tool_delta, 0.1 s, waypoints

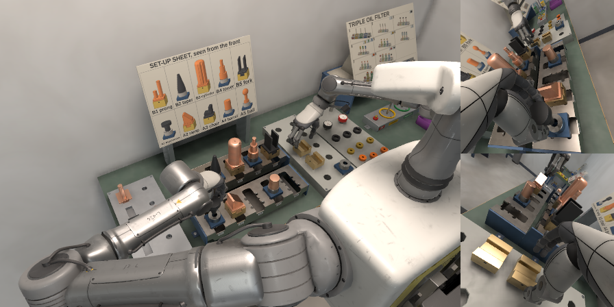R 284 893 949, -1 100 -1, -86 -1 -50, 66, tips 12 9 134, 25 92 136, 7 92 135, -11 44 72. L -55 840 614, 0 100 0, -57 0 -82, 39, tips 14 -22 134, 26 -77 135, 6 -77 135, -11 -47 60. Base. Camera 975, 0 71 70, 100 0 0

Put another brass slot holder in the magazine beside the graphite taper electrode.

R501498506501500500499t500500500i500500500m500500500r500500500 L500501502500500500486t501483497i499509498m500507498r500500500 B500499499
